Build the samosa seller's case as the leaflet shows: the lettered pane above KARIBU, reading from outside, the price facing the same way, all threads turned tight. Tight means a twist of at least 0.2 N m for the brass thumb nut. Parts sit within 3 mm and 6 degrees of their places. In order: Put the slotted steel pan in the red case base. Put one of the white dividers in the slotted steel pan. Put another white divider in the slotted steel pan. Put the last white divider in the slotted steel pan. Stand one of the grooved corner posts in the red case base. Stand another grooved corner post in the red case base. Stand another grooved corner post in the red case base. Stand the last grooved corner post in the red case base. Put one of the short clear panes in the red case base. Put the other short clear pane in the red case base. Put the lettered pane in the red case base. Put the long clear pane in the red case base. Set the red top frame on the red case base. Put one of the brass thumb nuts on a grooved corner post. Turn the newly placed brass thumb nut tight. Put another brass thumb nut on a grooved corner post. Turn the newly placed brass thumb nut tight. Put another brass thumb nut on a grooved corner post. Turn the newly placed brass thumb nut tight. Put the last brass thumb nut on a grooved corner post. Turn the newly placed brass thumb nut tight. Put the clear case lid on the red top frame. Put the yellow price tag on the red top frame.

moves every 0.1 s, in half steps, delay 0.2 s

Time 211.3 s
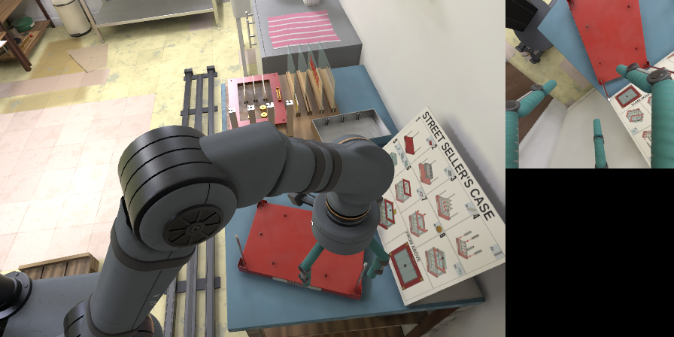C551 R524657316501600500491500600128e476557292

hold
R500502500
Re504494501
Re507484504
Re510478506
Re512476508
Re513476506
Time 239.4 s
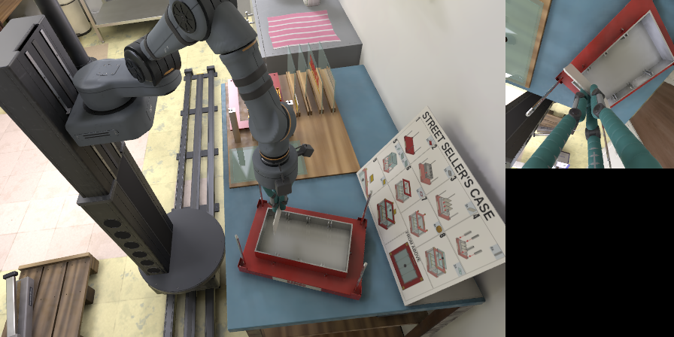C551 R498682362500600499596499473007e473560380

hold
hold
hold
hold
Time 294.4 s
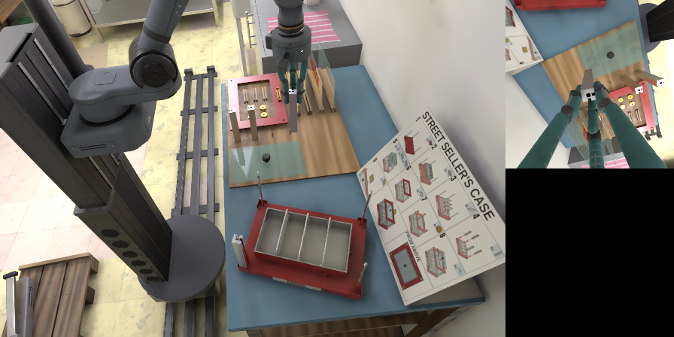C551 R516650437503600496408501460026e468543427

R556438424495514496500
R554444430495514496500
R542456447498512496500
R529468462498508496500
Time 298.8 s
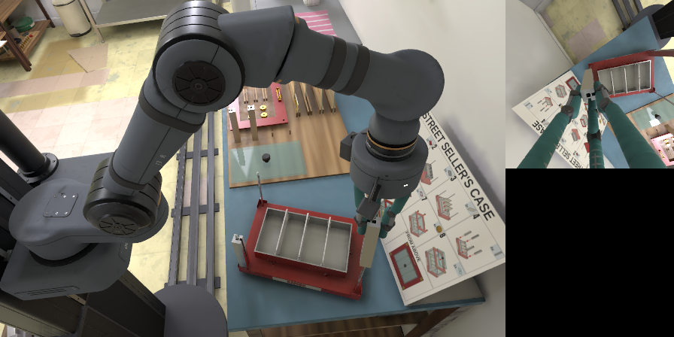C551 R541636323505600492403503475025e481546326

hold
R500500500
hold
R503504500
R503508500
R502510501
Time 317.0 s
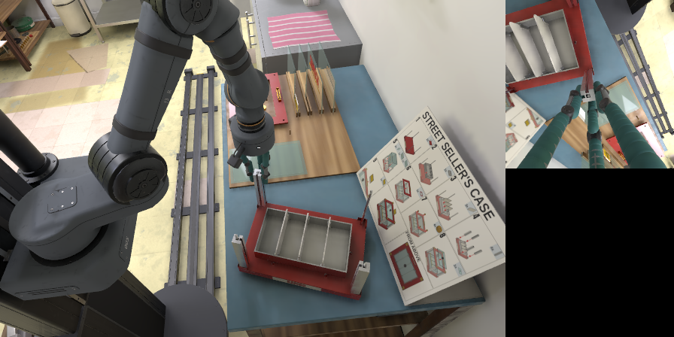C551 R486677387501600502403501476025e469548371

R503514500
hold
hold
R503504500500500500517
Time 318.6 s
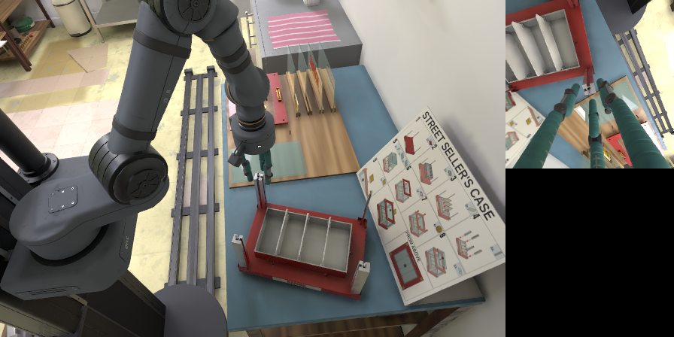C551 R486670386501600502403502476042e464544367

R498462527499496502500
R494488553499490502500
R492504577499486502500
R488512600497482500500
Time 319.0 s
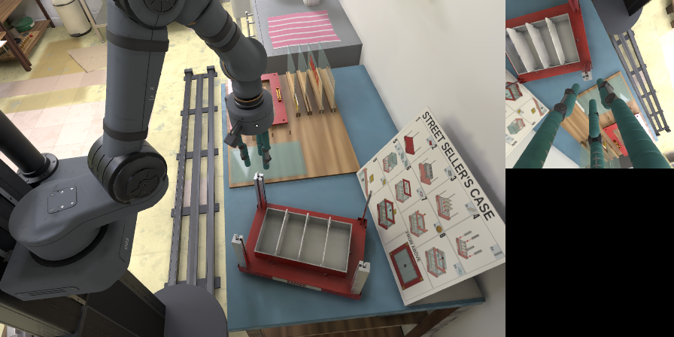C551 R486660390501600502404501474042e459540364

R488514616498478499500
R487516620500478500500
R488516621500478500500
R489516620501478498500
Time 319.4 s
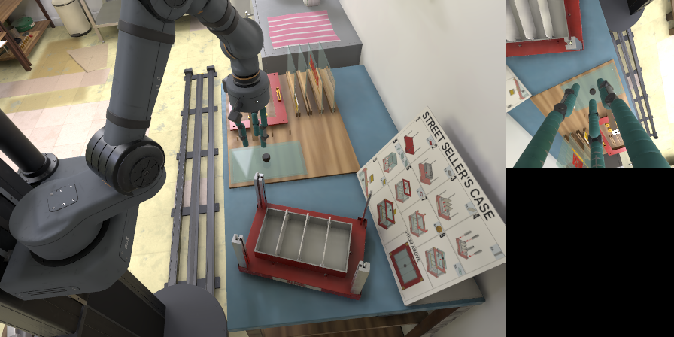C551 R483663416500600500409500458042e458548382

R487514613503478500500
R490510589503482500500
R494508563503488500500
R498504533
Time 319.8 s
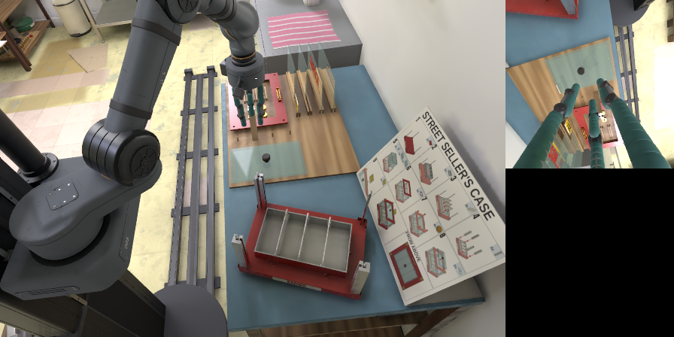C551 R481666437500600499416499446042e457556395

hold
hold
hold
R500500500500500500500 B500501500
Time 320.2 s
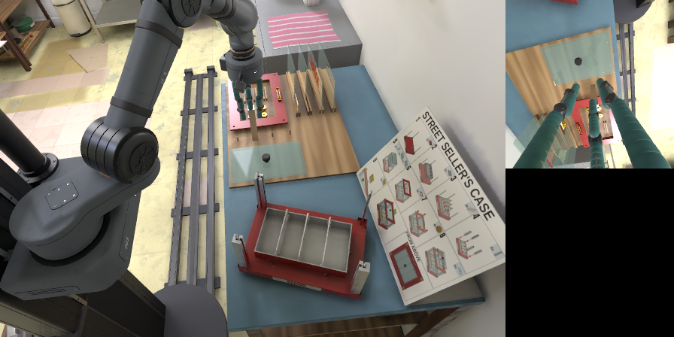C551 R480667443500600500418500443042e456560400

B500510500
B500525500
B501540500
B501546499
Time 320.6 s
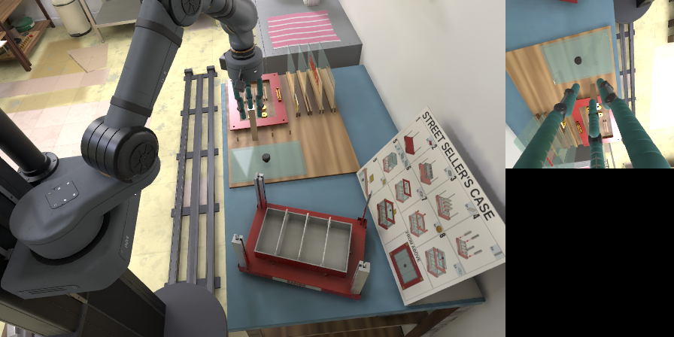C551 R480666445500600501418500443042e456560402

B500541499
B500528500
hold
hold
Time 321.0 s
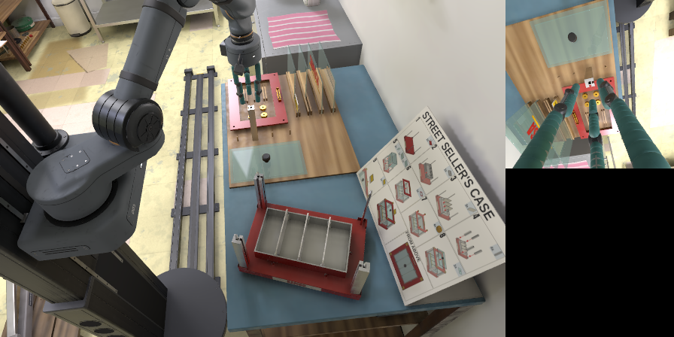C551 R479667465500600500418500443042e454560422

hold
hold
hold
hold
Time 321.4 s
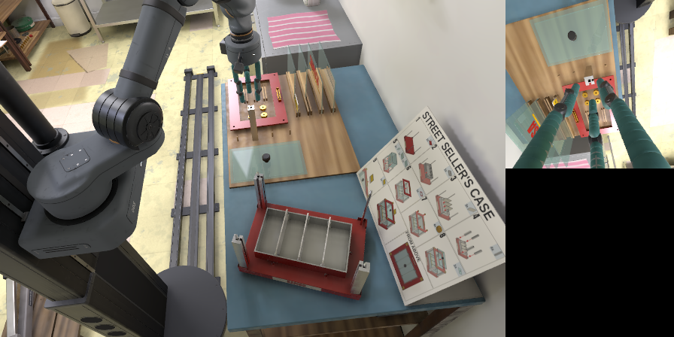C551 R479666464500600500418500443042e455560422

hold
hold
hold
hold
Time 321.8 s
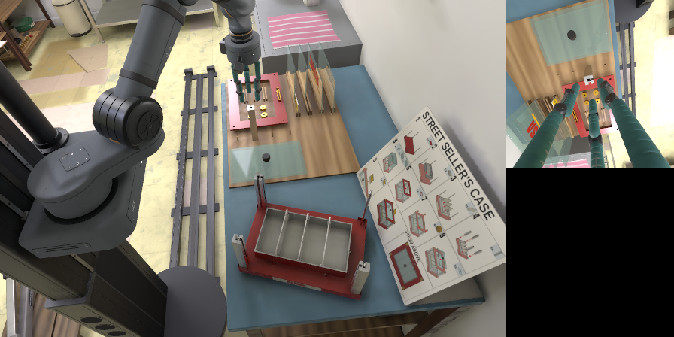C551 R479666464500600500418500443042e455560422

R500510500
R498516499
R498514499
hold
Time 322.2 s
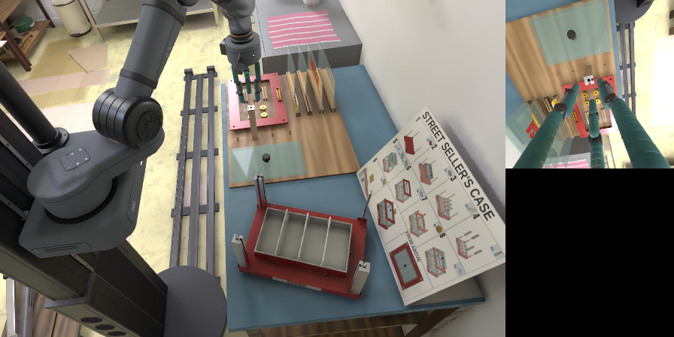C551 R479668464500600500418500443042e455561422

hold
hold
hold
R500518500
R500536500
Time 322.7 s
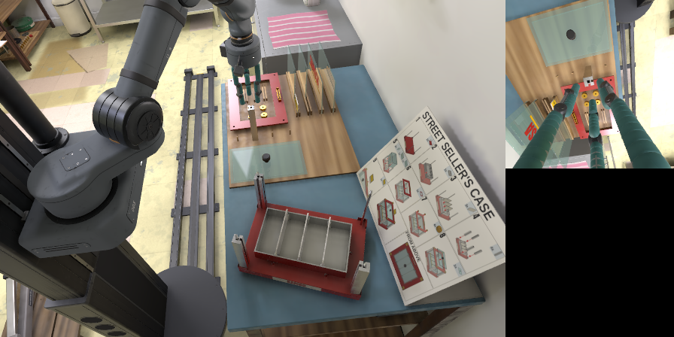C551 R479669464500600500418500443042e455561422

R500542500
R500536500
R500534500
R500534500
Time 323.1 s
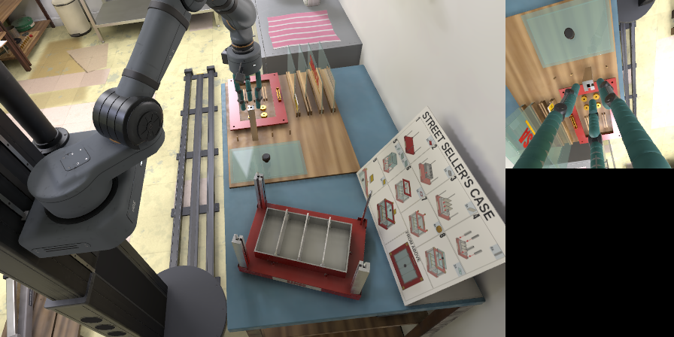C551 R479676464500600500418500443042e456564424

R500534500
R500530500
R500518500
hold
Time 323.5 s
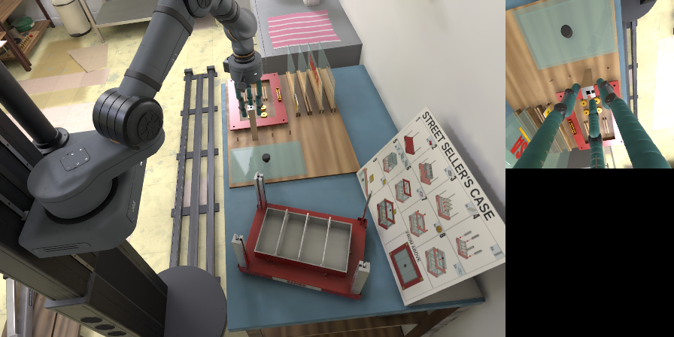C551 R479684464500600500418500443042e458570427

hold
R500500500500500500460
R500500500500500500460
R500500500500500500460
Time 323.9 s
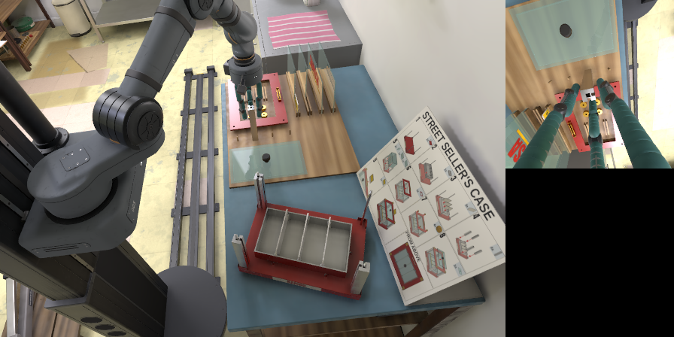C551 R479685464500600500418500443041e458570427

hold
hold
hold
hold
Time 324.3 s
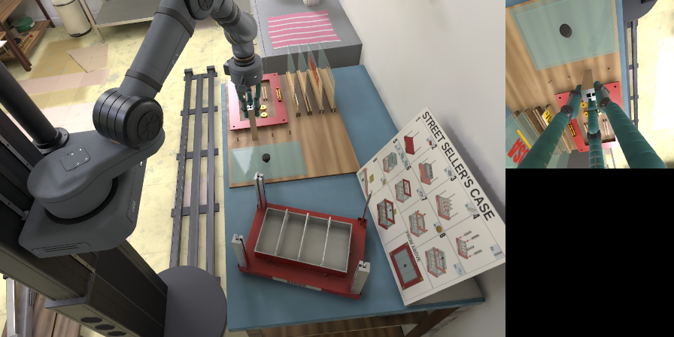C551 R479685464500600500418500443026e458570427

hold
hold
hold
R500474500
R501450498
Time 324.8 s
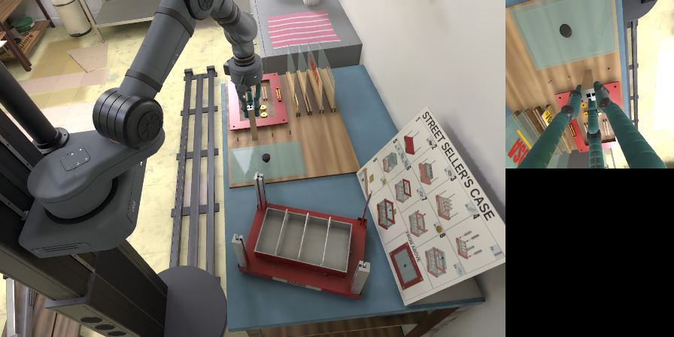C551 R479685464500600500418500443025e458570427

R504446495500506500500
R506456490500514500500
R514470480500530500500
R523478470500546500500
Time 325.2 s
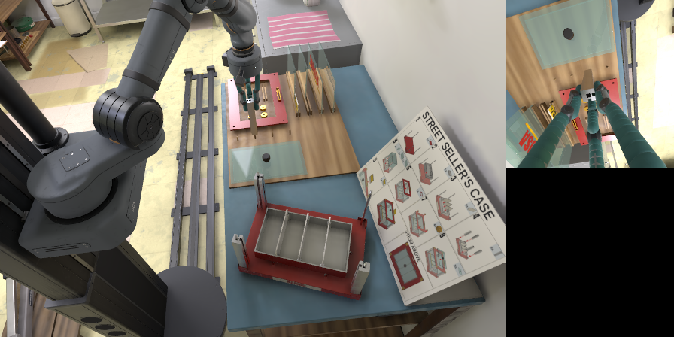C551 R479676464500600500416500446025e457565424

R532480456500562500500
R538478446500576500500
R538476443501582498500
R541476443500582497500
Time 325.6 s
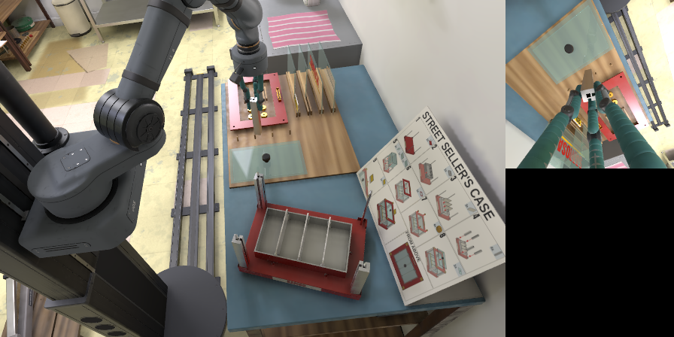C551 R486670455500600501401501488025e459559417

R540476444498580499500
R538478443500580500500
R540476444501582498500
R540476444501582498500
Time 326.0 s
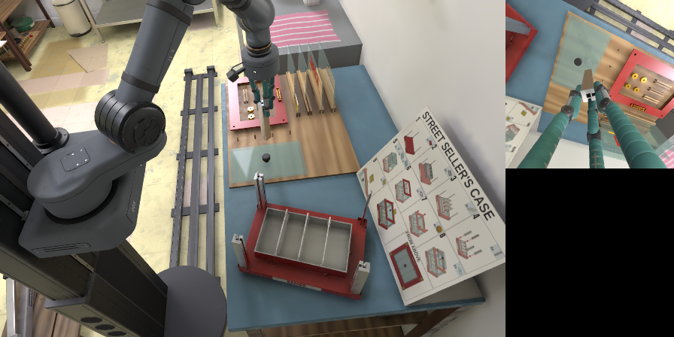C551 R493666444502600501409501541025e462555410

R540476444503582500500
R540476444503582500500
R540476444503580500500
R540478444503580500500
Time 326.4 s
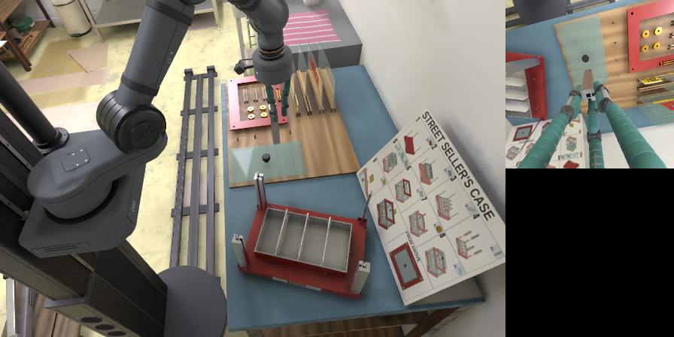C551 R502661432503600502449500586026e464550401

R540478444503582500500
R540476444502582501500
R540476444503580500500
R540476444503580500500
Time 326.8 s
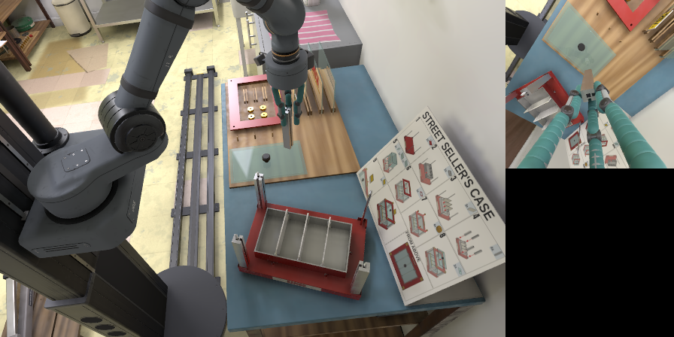C551 R510656420504600503507497600026e467548393

R538476443503582500500
R540476444503582500500
R541476446503580500500
R540476444504580501500
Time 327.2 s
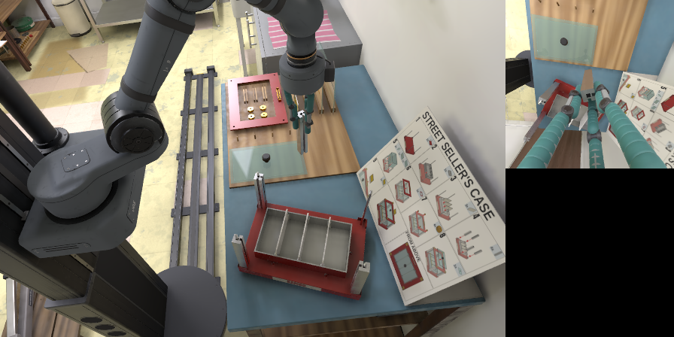C551 R519650407505600503563495577026e469546386

R540478444506582500500
R540478444506582500500
R540476444504580501500
R540476444504580501500
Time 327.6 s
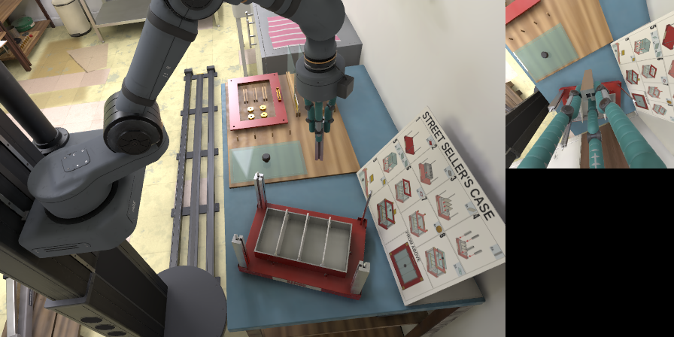C551 R527646395506600503596493527026e471546379

R540476444504582501500
R540476444506580500500
R540476444506580500500
R540478444507582501500
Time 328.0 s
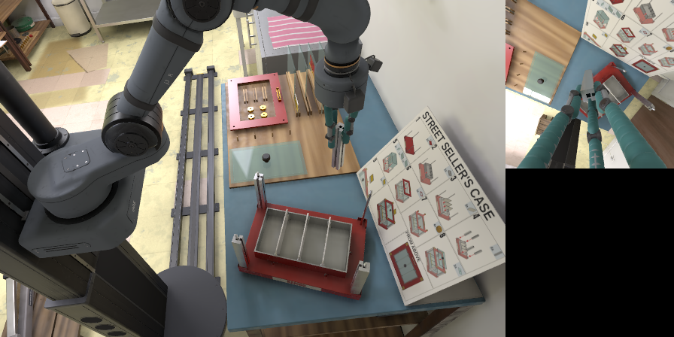C551 R536640383507600503594495467025e475548373

R541478446507582501500
R541478446506578502500
R535480453504566501500
R526488464506554500500
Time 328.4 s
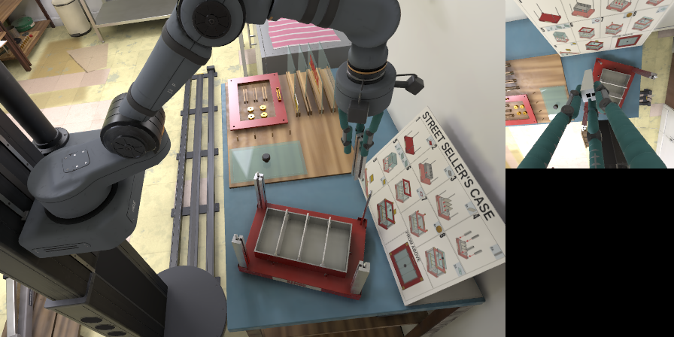C551 R544635371508600504558498419025e480551367

R516504475503536500500
R510518485501522498500
R505516494
R502506501500502500500
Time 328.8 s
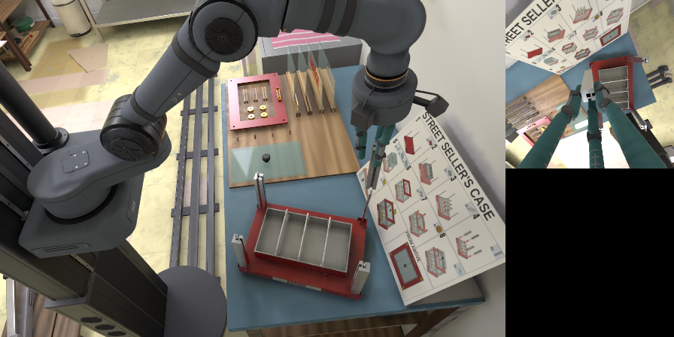C551 R549634364509600504527502404025e484554362

hold
hold
hold
hold
hold
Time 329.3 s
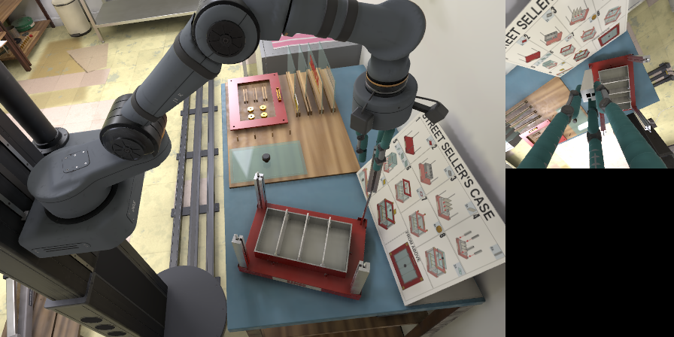C551 R550636363509599504524502403025e485555362

R500504500
R501508498
R501510498
R500510500
R497510503
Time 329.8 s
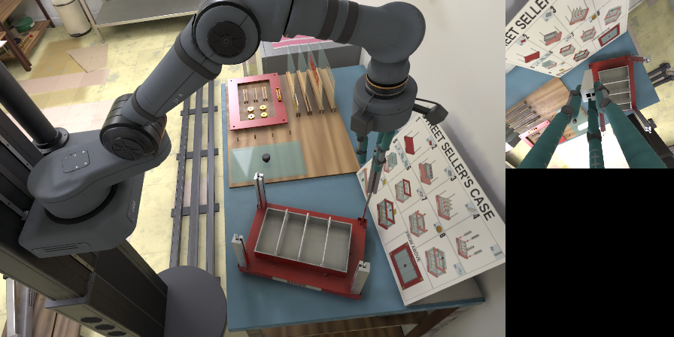C551 R550637363509599504524502403025e485556362

R497508503
hold
hold
hold
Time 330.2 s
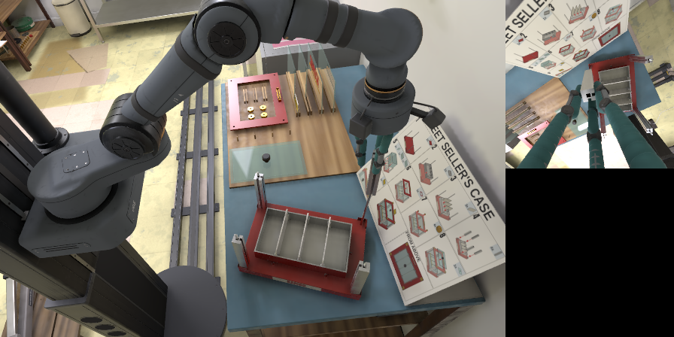C551 R550639364509599504524502403025e485556362

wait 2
R498502499
R497504497
R497508497
R498508499
R500508500499502504500
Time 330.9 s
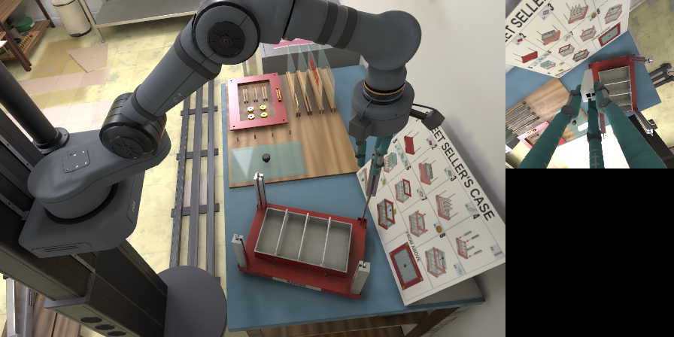C551 R550640363510599504524502403025e485556362

R503508500498502506500
R507508504496500507500
R512508505494500510500
R512510505494500510500
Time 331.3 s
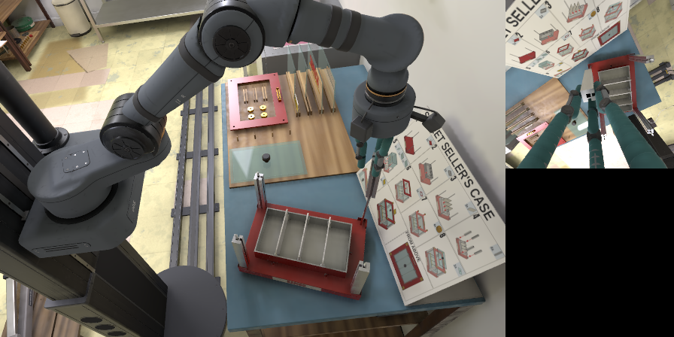C551 R550642364507600503524501403025e486557363

R510518503496500507500
R506532502
R502548501
R499562502
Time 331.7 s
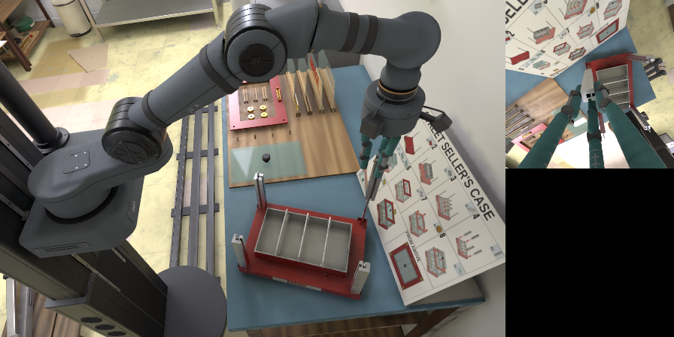C551 R552645365500600499524499403025e493565363

R500572500
R500578500
R500576500
R500568500
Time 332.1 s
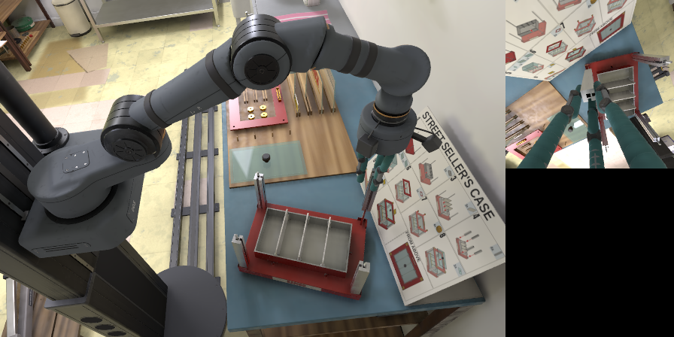C551 R552659365500600499524499403026e495569364

R500560500
R500546500
R500532500
R498526499
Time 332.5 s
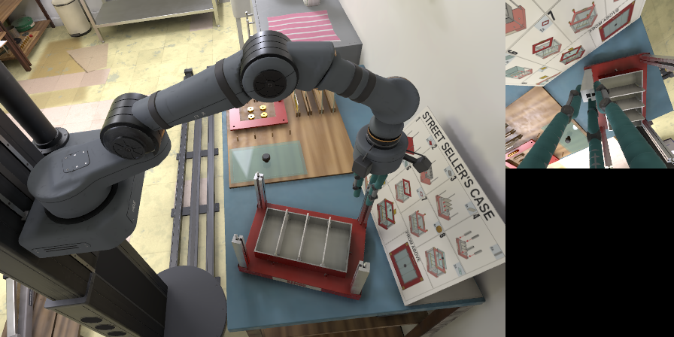C551 R552674365500600500524500403026e498577365

R500524500
hold
R500504500
hold
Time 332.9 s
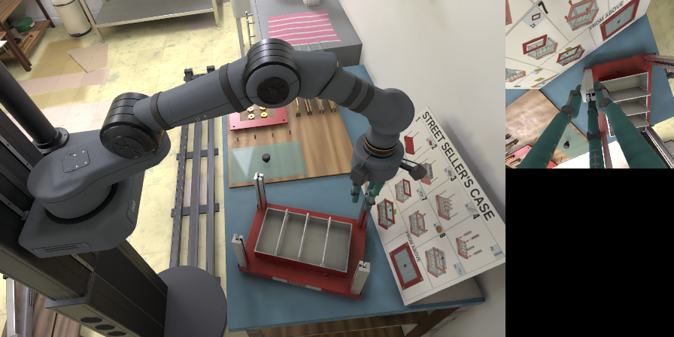C551 R552680365500600499524499403026e499580365

hold
R500500500500500500516
hold
hold
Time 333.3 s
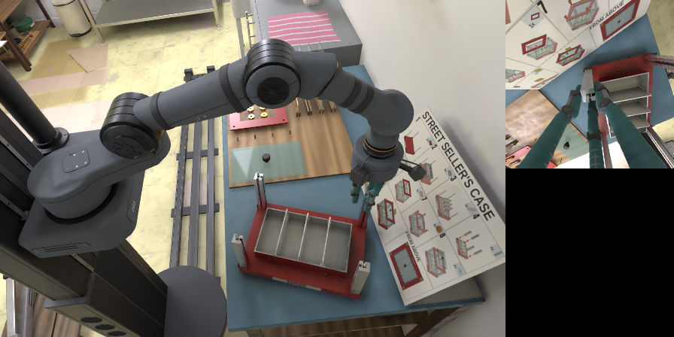C551 R552680365501600499524499403026e499580365

hold
hold
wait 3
R500474500
R500446500
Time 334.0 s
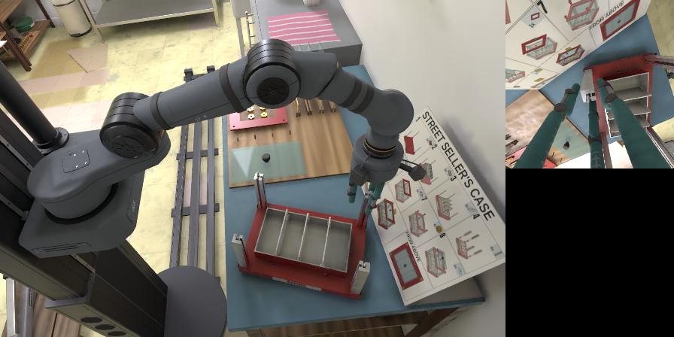C551 R552680365501600499524499403042e499580365

R500424500
R500420500500500500496
R499432504500496500500
R494454513499490502500
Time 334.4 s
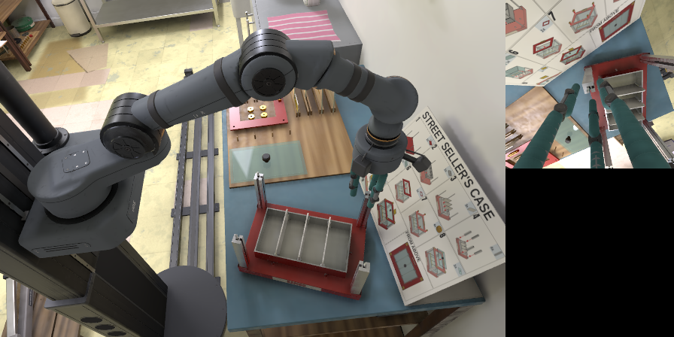C551 R552670365501600500524499403042e497575365

R485480530499480502500
R478496547500470500500
R468504565500456500500
R462504578499446502500
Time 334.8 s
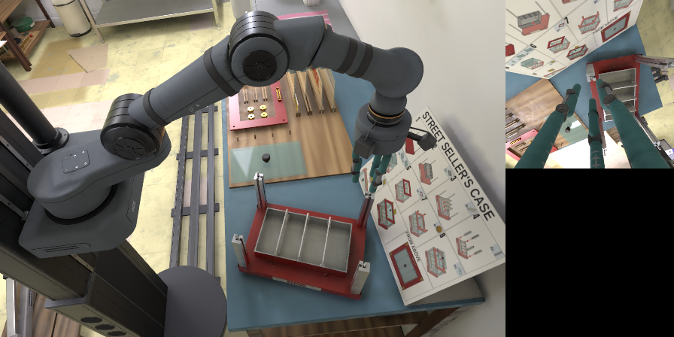C551 R551659368501600499531499405038e494568366

R458506586500442503500
R460506584500440503500
R458506583500440500500
R458506583500440500500
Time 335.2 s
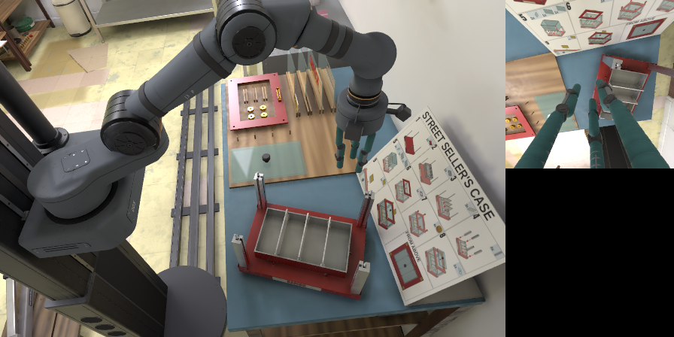C551 R542660386501600499568499427038e488564379

R457506584502442501500
R460504584502442501500
R461506582502442501500
R462506578502446501500
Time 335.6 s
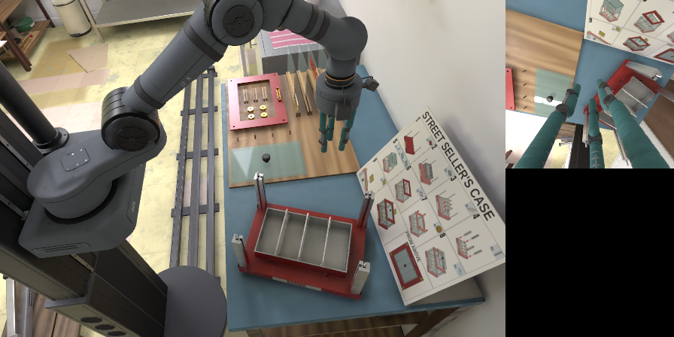C551 R535661402501600500591499458038e484562387

R468510565500454503500
R476518550500464500500
R487530531500478500500
R493534515502490501500
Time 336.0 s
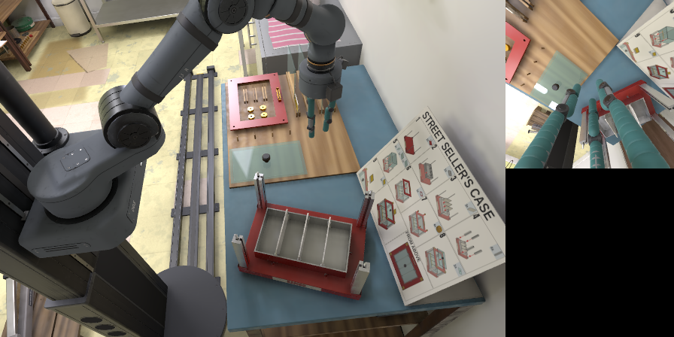C551 R526663420500600500600500501038e479562398

R498524506
hold
hold
hold
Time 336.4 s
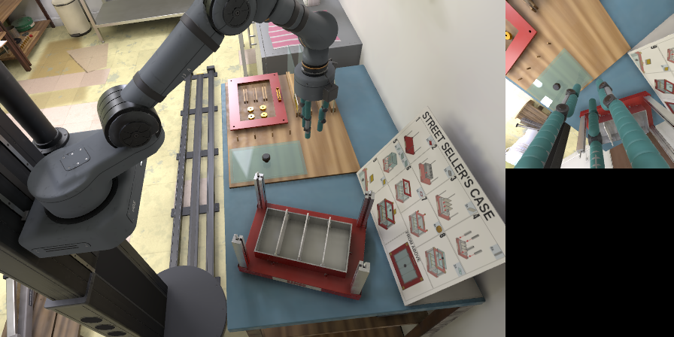C551 R525669423499600500600501508038e480565400

hold
hold
R500500497
R500500497
hold
